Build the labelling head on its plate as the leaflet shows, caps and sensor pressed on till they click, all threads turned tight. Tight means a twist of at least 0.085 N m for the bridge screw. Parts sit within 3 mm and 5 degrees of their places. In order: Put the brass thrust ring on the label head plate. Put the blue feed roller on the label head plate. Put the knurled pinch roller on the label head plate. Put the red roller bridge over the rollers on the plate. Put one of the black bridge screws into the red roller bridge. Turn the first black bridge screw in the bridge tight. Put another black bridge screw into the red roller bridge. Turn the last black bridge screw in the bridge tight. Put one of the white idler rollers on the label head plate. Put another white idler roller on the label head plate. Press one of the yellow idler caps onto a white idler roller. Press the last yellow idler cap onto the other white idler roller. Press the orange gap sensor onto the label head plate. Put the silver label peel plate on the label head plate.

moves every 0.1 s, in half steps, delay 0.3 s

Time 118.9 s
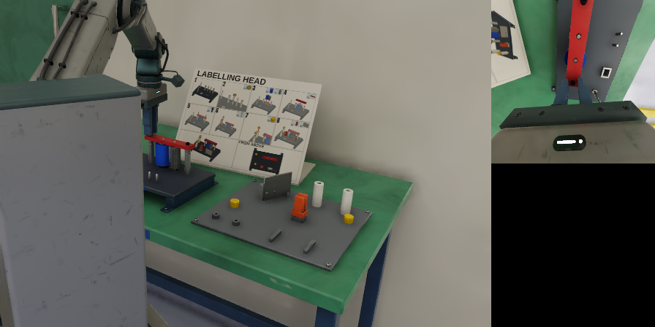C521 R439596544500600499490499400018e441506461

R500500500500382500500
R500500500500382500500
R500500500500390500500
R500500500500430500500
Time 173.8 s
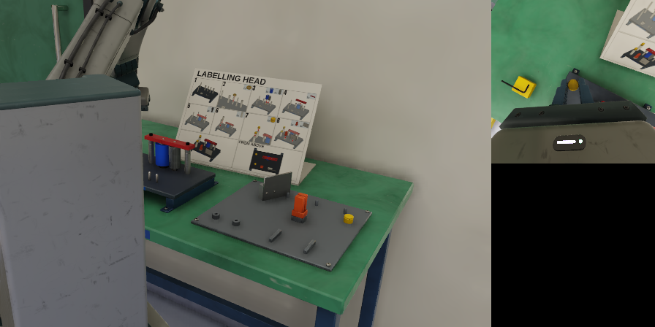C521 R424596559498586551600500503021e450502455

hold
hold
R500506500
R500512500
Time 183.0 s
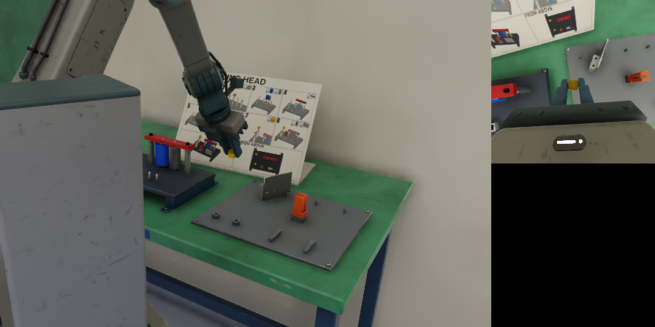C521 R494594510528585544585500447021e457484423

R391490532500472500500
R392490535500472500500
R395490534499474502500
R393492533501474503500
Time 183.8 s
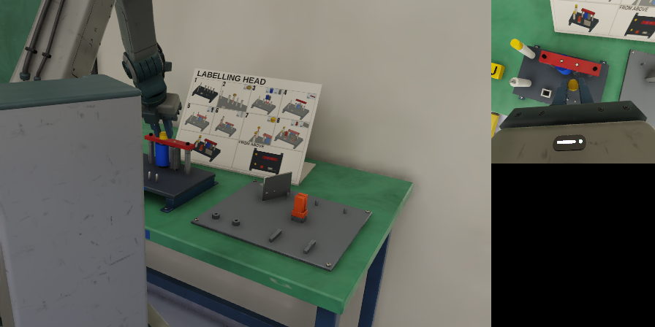C521 R446589525507585552599500486021e449483427

R401502530500480500500
R413506526500482500500
R439510520502488501500
R463514510501492503500
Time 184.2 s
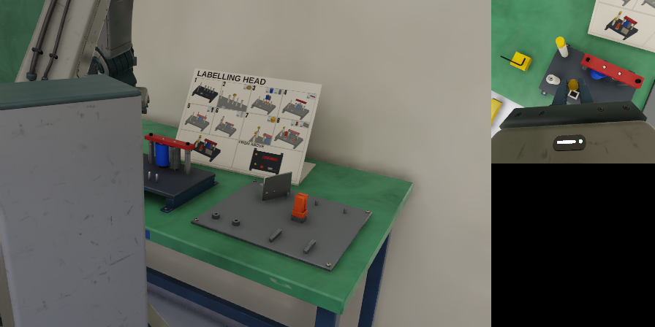C521 R427589531500585552600500501021e446484432

R483512504
R496510500
R500506500
hold
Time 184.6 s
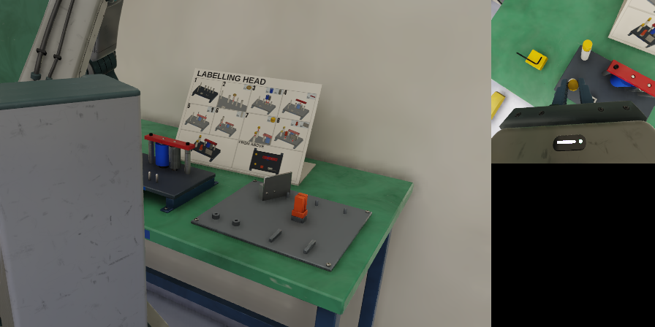C521 R415591535495585552600501509021e444487438

hold
R500506506
R500512511
R501514509
R500510504
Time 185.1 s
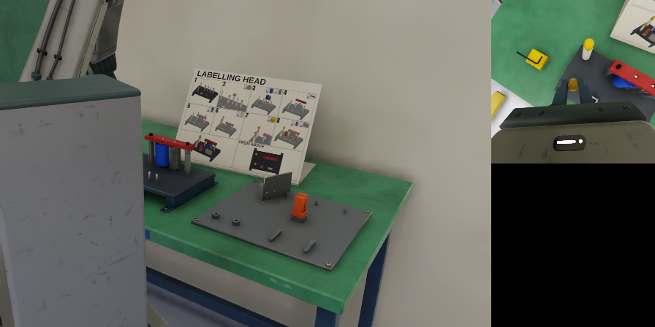C521 R415592535494585552600501509021e443488439

R500510500
R500512500
R500514500501500498500
R500514500
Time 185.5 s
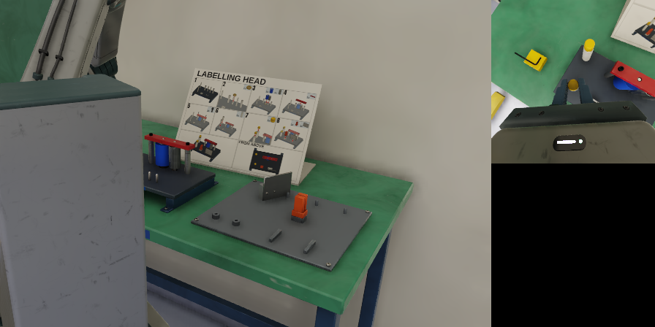C521 R415595536494585552600501509021e443489442

hold
hold
hold
hold
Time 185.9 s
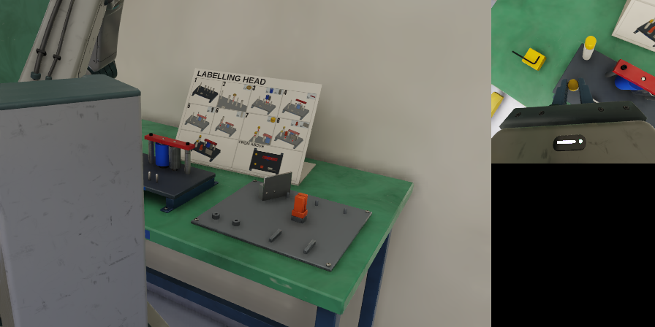C521 R415598536495585552600500510021e441489443

R500504500
R500510500
R500512500
R500516500
hold
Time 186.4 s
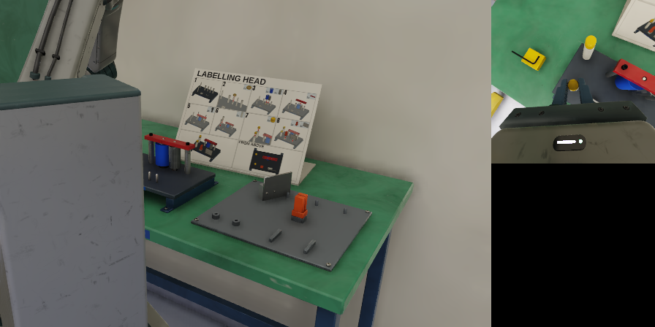C521 R415598536495585553600500509021e441489443

hold
R502508501
R502504501
R502498501
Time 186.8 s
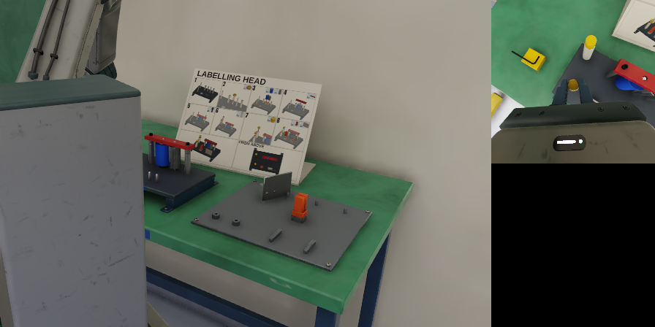C521 R415598536495585553600500509021e440489443

R500494500
hold
hold
R500494500500500500519
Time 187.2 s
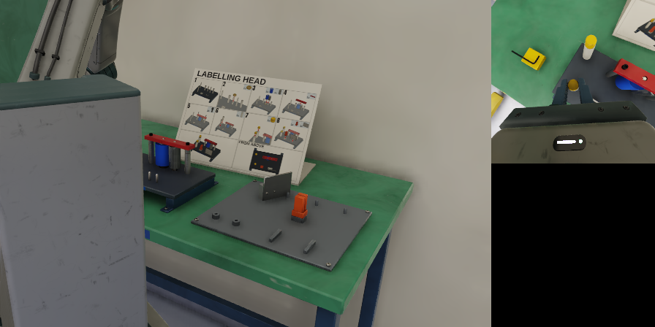C521 R415598536495585552600500510021e441489443

hold
hold
hold
R500498500
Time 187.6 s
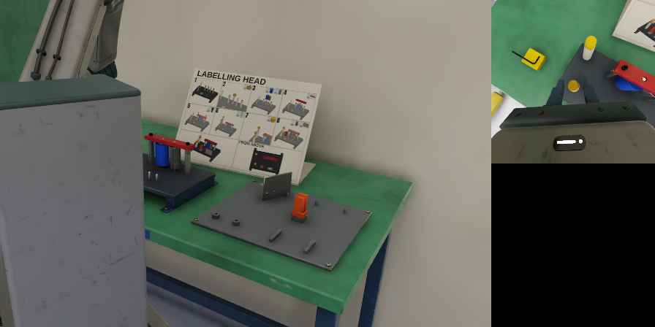C521 R415597536495585552600500509040e441489442

R500482500
R505464498
R534458486500504500500
R565464473500508500500
R586478465500512500500
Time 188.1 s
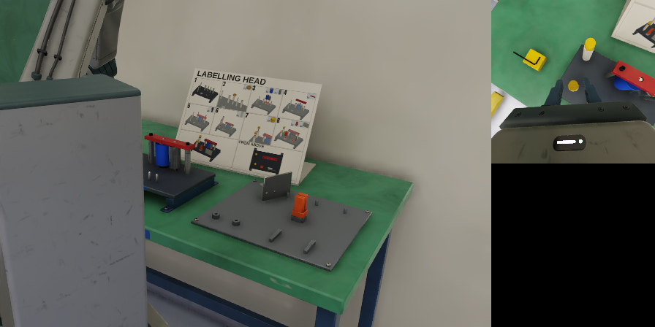C521 R415593536495585552600500510040e443488440

R596488462499512502500
R601496460497514501500
R604498459498514499500
R601502460498514499500
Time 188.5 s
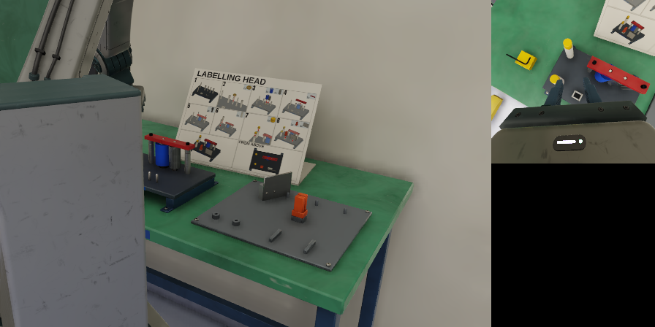C521 R431588530498585553600501502040e449484430

R601502460498514499500
R604504459500516500500
R602506458500516500500
R600508458498516499500
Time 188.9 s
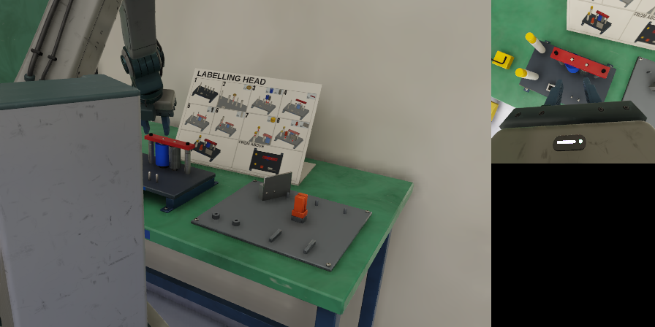C521 R453588521504586551600501492040e455483421

R602508458497516501500
R604510459497516501500e549512466
R604510459500516500500e552516463
R601512460500514500500
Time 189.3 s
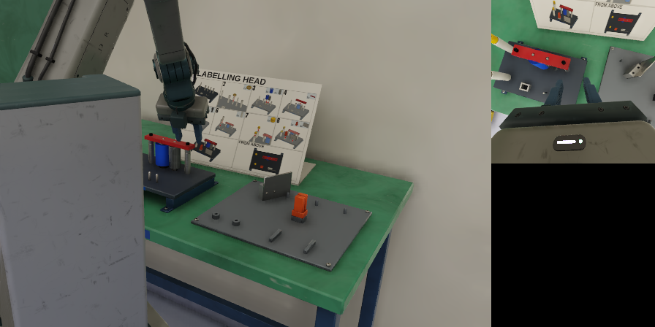C521 R474589513509586550598501480040e462483414

R600512459498514499500e546518467
R601512460498516499500e548522468
R601514460498516499500
R601518460500516500500
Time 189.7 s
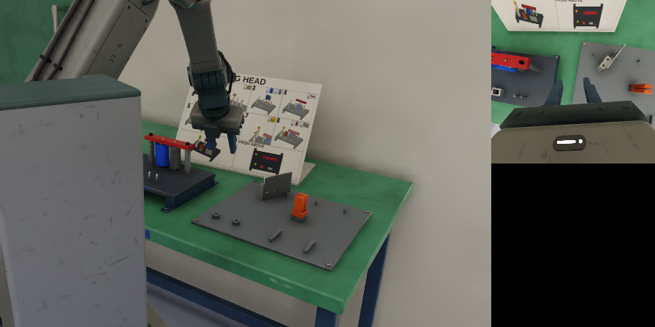C521 R496592504514586548595501470040e473487407

R600520459500514500500e547530470
R600522458500514500500e553536466
R598526459498514499500e549538471
R586530465498512499500e540534482
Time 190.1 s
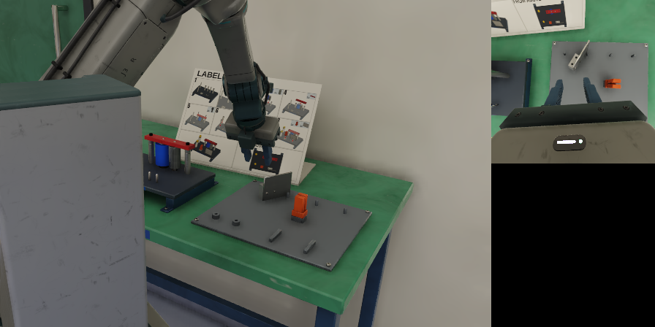C521 R514595497519587546592501461040e480491402

R570532473500508500500e532530492
R545530480500506500500e522520499
R524524490
R507512499
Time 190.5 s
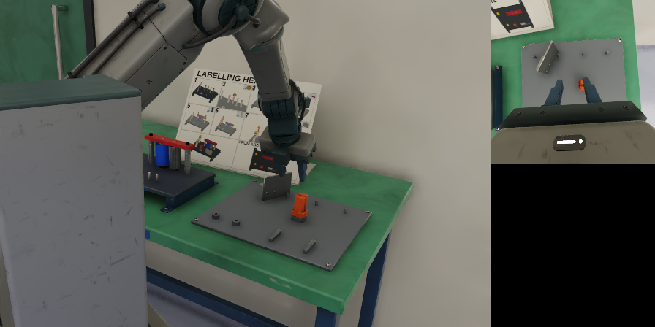C521 R535601488523587544588501452040e492500396

hold
hold
R498516499
R500536500
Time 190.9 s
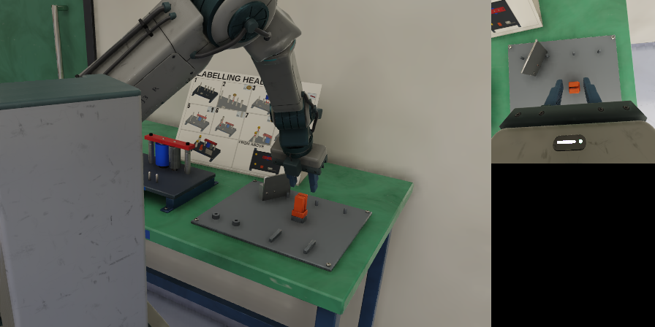C521 R538605487523587543587501451040e494502396

R500550500
R500550500
R498538499
R498524499
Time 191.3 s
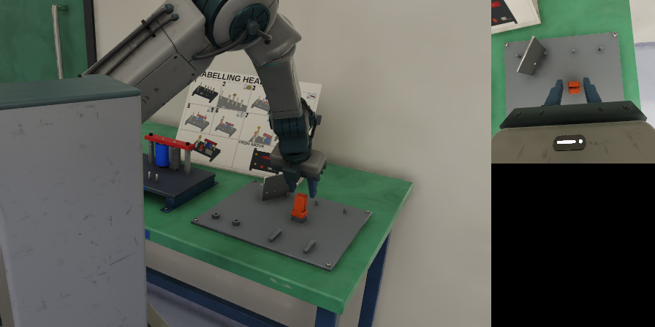C521 R538611487523587543587501451040e495504399

R500512500
R501504498500502500500
hold
hold
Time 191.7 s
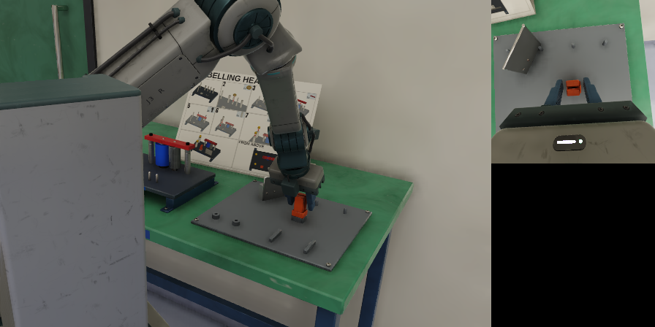C521 R538617487523587543587501451040e496505403

R500500500500500500460
hold
hold
hold
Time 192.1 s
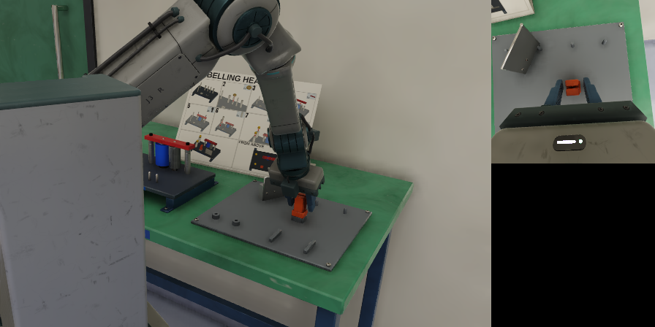C521 R538617487524587543587501450038e496505403

R499496502
R499480502
R498458499
R491436501
R477424508
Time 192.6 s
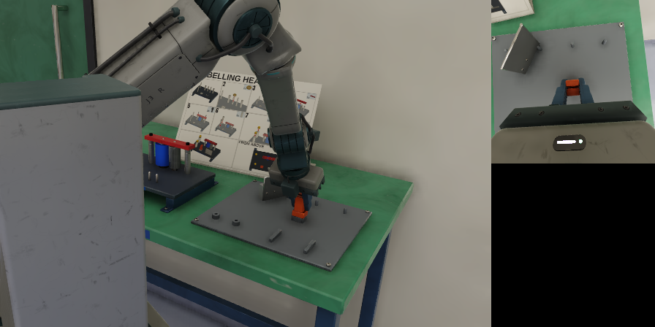C521 R538617487524587543587501450021e496505403

R448436519
R418458529
R400476536
R398482537
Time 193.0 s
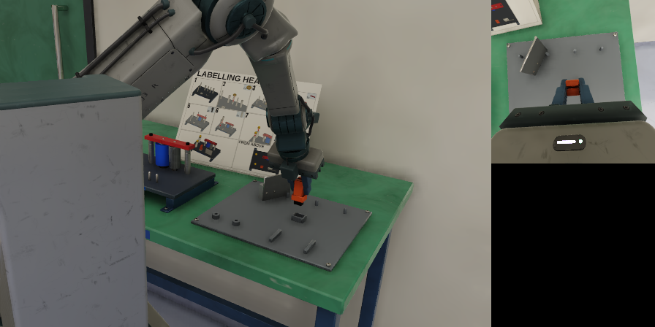C521 R535603488524587543587501450021e490498398

R398488535
R398492535
R398494537
R398494537
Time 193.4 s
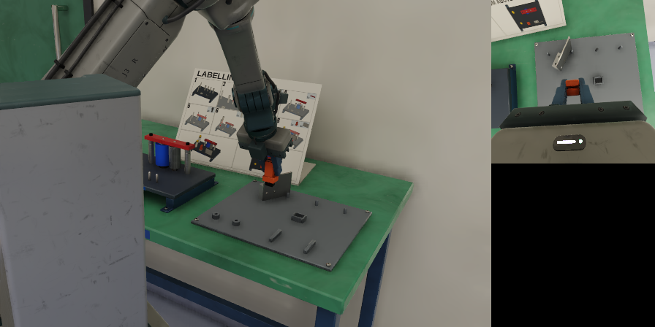C521 R515598495524587543587501450021e476488407

R398494535
R398496535
R396498534
R396500534
